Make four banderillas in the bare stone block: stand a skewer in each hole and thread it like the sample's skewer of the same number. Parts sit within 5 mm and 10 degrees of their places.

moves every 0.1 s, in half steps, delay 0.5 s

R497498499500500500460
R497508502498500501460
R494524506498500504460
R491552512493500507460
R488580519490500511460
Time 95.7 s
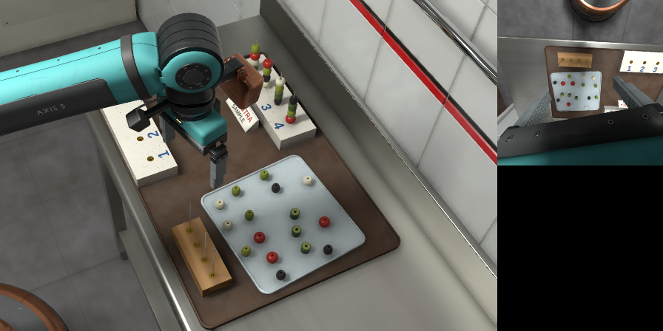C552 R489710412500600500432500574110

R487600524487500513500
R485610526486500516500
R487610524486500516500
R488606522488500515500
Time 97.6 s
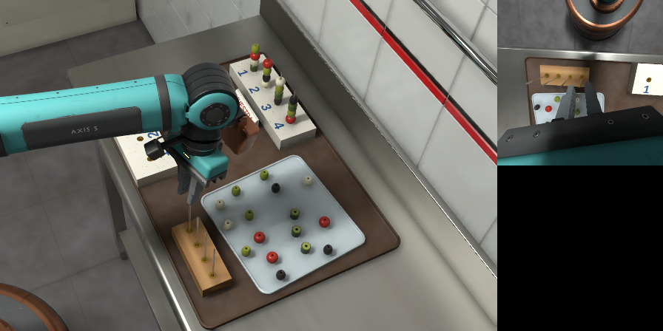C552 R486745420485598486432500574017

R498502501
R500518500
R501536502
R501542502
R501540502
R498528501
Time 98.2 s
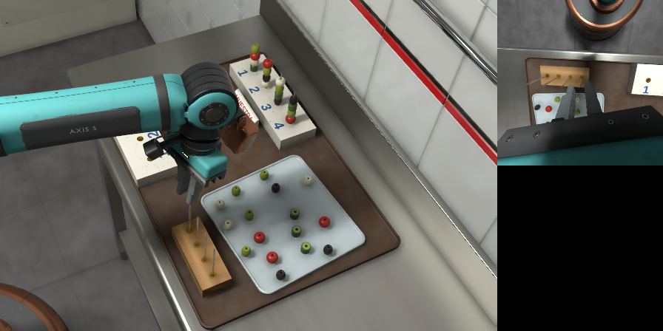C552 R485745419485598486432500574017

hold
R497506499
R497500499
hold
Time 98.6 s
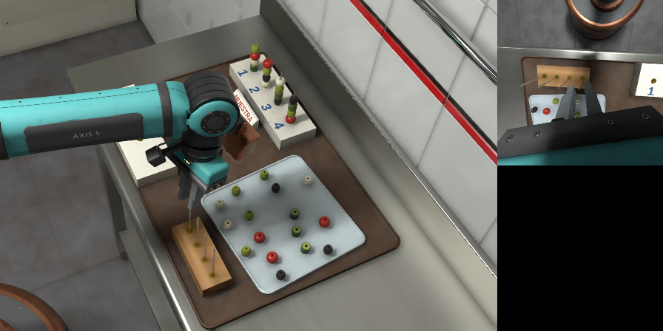C552 R486751420484598486432500574017

R497498499500500500483
hold
hold
hold
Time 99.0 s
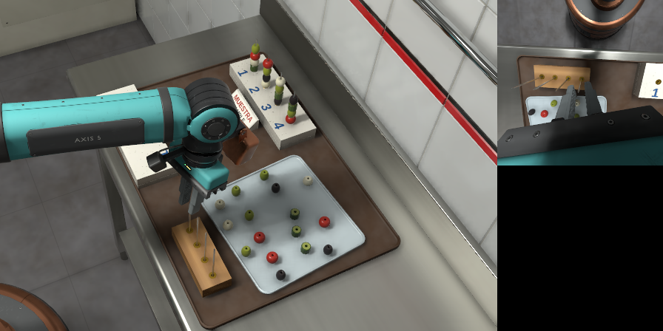C552 R486754420485598486432500574017

hold
hold
R498480501
R497460502
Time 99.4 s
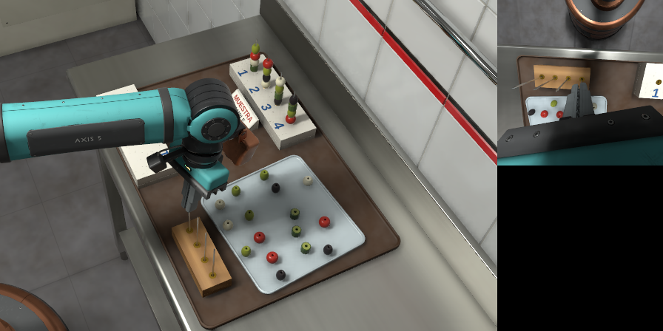C552 R486754420484598486432500574002

R493446507
R485444518
R471454548
R455466579
R443476603
R436484614
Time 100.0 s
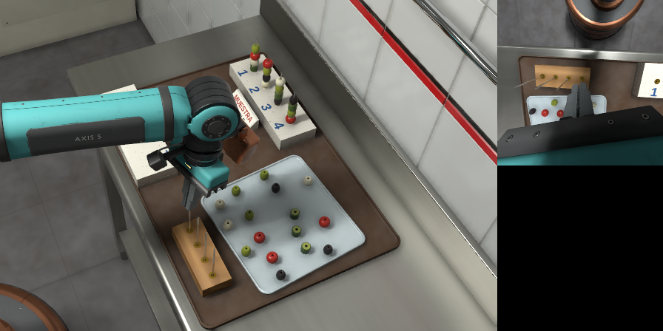C552 R486752420484598486432500574001

R434488618
R435492620
R435494620
R433498621
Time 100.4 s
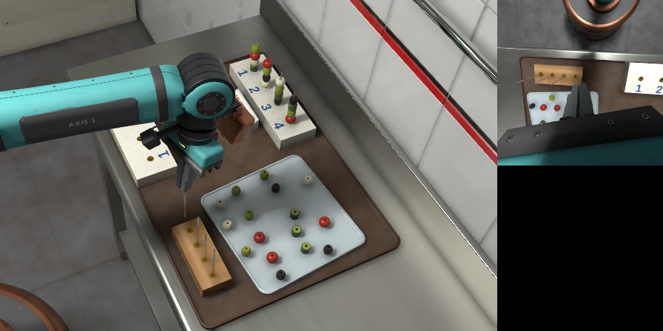C552 R483744426485598486432500574001

R433498621
R433500621
R435500620
R435500620
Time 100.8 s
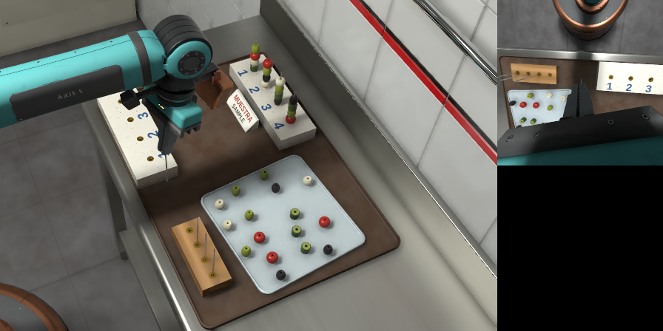C552 R472742445485598485432501573001

R435502620
R435504620
R437508616
R442510608
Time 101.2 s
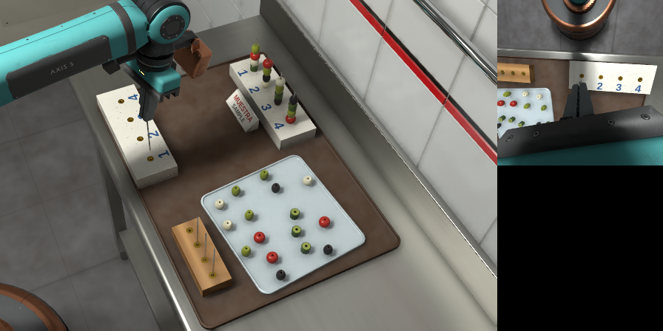C552 R462741466485598485432501573001

R452514583
R467516558
R483512529
hold
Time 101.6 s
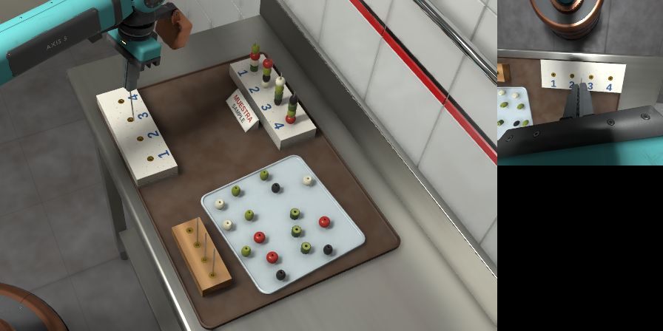C552 R451742485485598485432501573001

R497500502
hold
hold
R500504500
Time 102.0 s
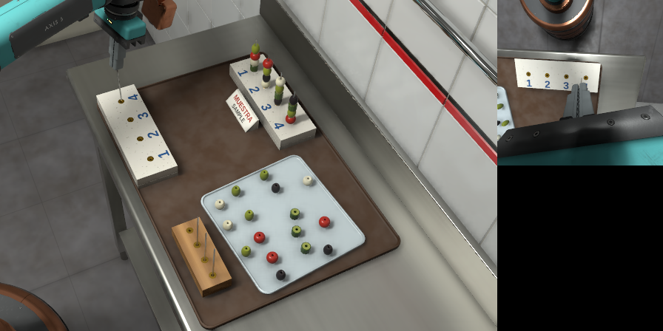C552 R443744501485598485432501573001

R502508499
R502514499
R502516499
R499518498
R499520498
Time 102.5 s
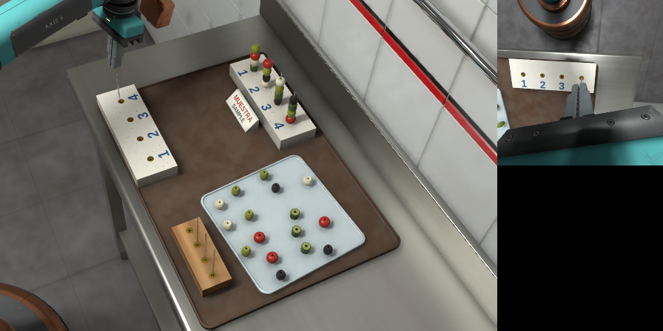C552 R442745503485598486432500574001

R499522498
R499522498
R499518498
R499512498
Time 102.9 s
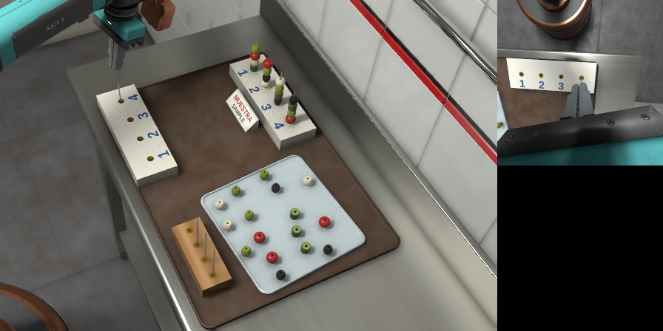C552 R442747503484598486432500574001

hold
hold
hold
R497498499502500499529
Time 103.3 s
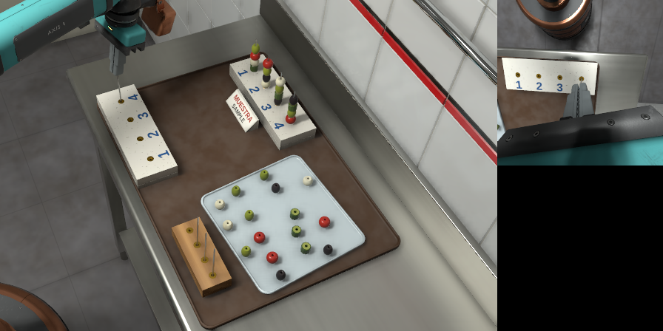C552 R443751503485598485432500574001

hold
hold
R499498498
R501496497
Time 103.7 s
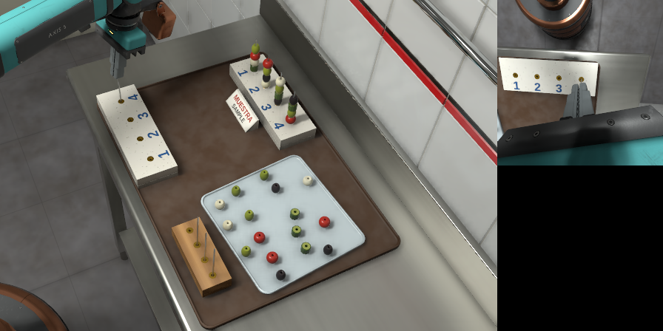C552 R443753503485598485432500574001

R501480497
R500458496
R505432490
R517420478498500501500
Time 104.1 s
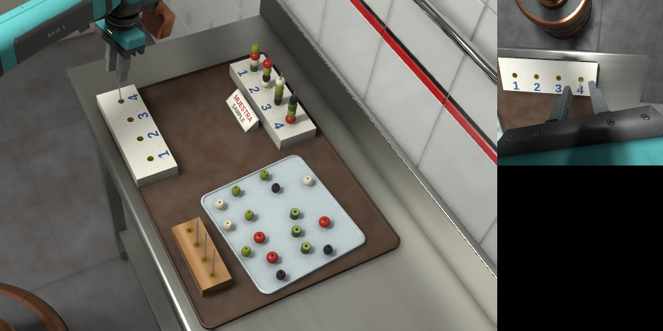C552 R442753503485598486432500574030

R542434453498500504500
R565464430
R581496410498500504500
R586518403495500503500
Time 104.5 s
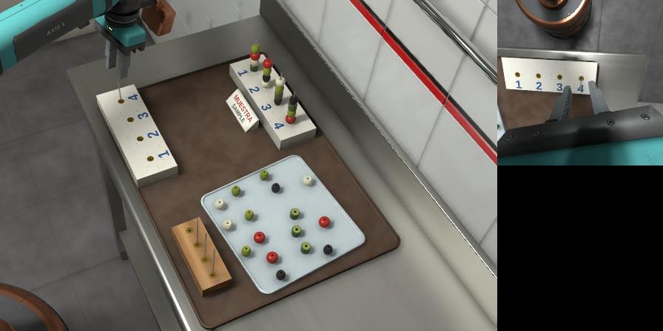C552 R443749503485598486432500574030

R589530401495500503500
R589536401495500503500
R589536401495500503500
R589536401
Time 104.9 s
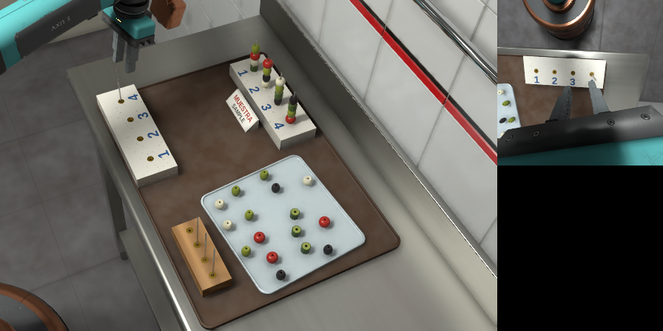C552 R450740495483598485432500574030

R589536401495500503500
R589538401
R590538402495498503500
R589538401495498503500
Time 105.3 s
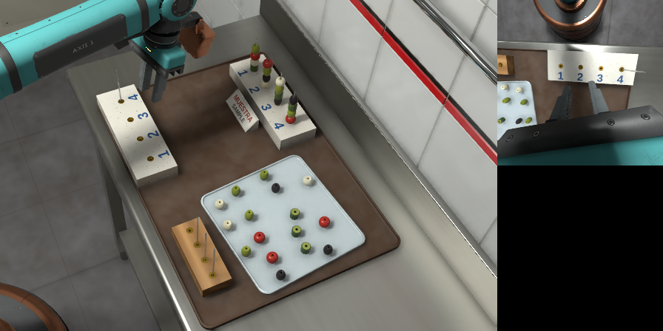C552 R465745479481597483433499574030

R590538402
R589538401495500503500
R589536401495500503500
R590536402495500503500
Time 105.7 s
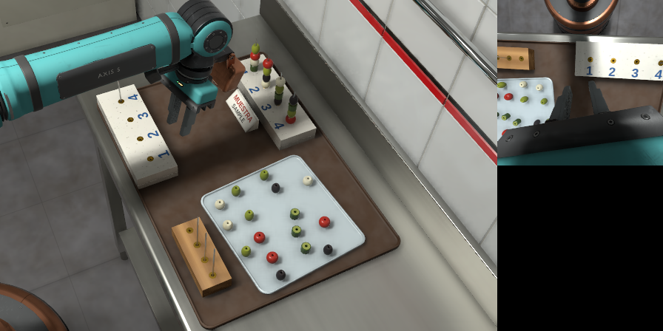C552 R480751463479596482433499574030

R589536404
R589538404497500502500
R584540407495500503500
R577544415
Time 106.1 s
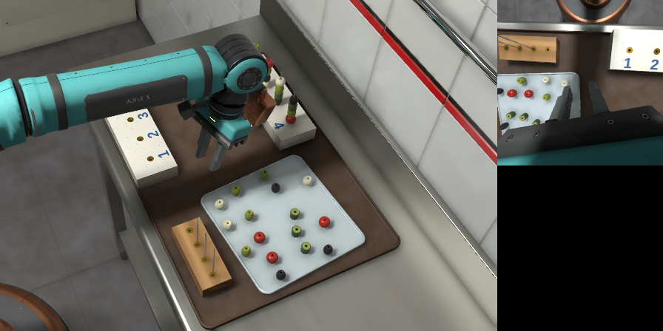C552 R495758446477595479432500574030

R557540437497498502500
R536536459
R515522479
hold
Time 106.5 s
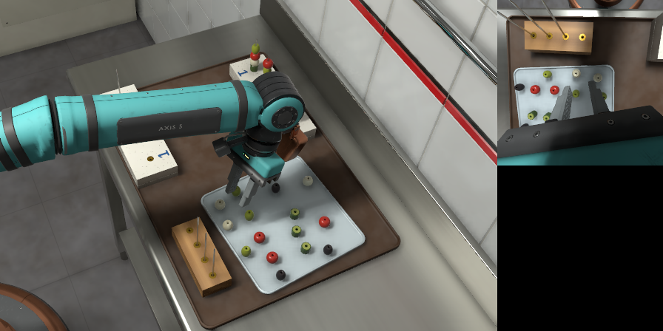C552 R510764430475594478433499574030

hold
R497498499
hold
hold
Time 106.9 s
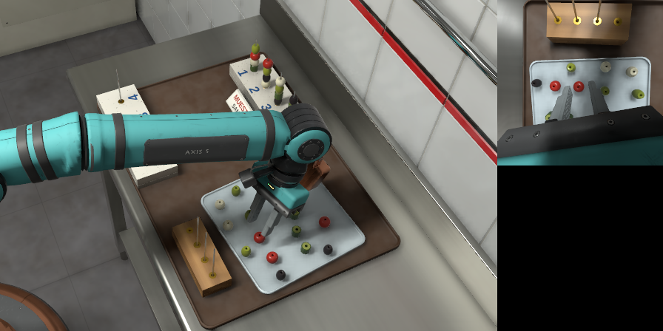C552 R520771420473593476432499574030

R498514501
R498530501
R498540501
R497536499
R497524499
hold
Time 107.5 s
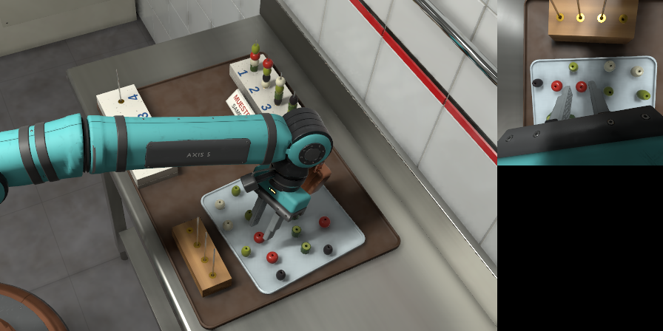C552 R520772419474593476432500573030

hold
R498498501500500500497
R497496499500500500496
hold
